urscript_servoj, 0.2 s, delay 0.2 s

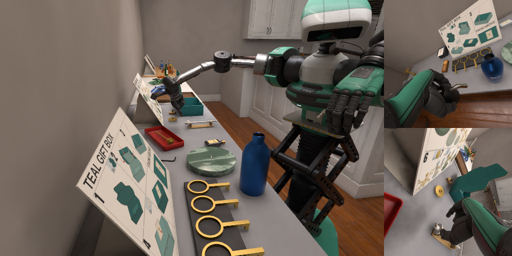R joints 107 52 -120 64 -99 107 -73, 473 -503 891, -38 13 -91, -30 -95 -1, 20, tips 15 23 124, 15 71 125, 6 43 74, -10 40 66, -21 39 60. L joints -28 97 59 131 81 -80 51, 434 280 1079, 0 1 -100, -100 -5 0, 39, tips 15 -21 124, 21 -74 125, 4 -75 126, -12 -68 122, -28 -69 109. Torso joints 232. Base. Camera 996 523 1256, -47 -80 -37, -86 50 1
servoj([1.8722, 0.9112, -2.0938, 1.1087, -1.7336, 1.8754, -1.2791]) # right
rq_move(203) # right
set_thumb([0.015, 0.023, 0.124]) # right
set_index([0.015, 0.071, 0.125]) # right
set_middle([0.006, 0.043, 0.074]) # right
set_ring([-0.010, 0.040, 0.066]) # right
set_little([-0.021, 0.039, 0.060]) # right
servoj([-0.4855, 1.6924, 1.0281, 2.2881, 1.4095, -1.3892, 0.8850]) # left
rq_move(152) # left
set_thumb([0.015, -0.021, 0.124]) # left
set_index([0.021, -0.074, 0.125]) # left
set_middle([0.004, -0.075, 0.126]) # left
set_ring([-0.012, -0.068, 0.122]) # left
set_little([-0.028, -0.069, 0.109]) # left
set_torso([0.232])
set_base([0.000, 0.000, 0.0000])

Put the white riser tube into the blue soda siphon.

servoj([1.8632, 0.9191, -2.0958, 1.1280, -1.7362, 1.8665, -1.2662]) # right
set_thumb([0.015, 0.022, 0.124]) # right
set_ring([-0.010, 0.040, 0.065]) # right
set_little([-0.021, 0.039, 0.059]) # right
servoj([-0.4852, 1.6935, 1.0286, 2.2876, 1.4102, -1.3898, 0.8852]) # left
rq_move(193) # left
set_thumb([0.017, -0.052, 0.114]) # left
set_index([0.020, -0.054, 0.120]) # left
set_middle([0.005, -0.061, 0.122]) # left
set_base([0.000, 0.000, -0.0002])
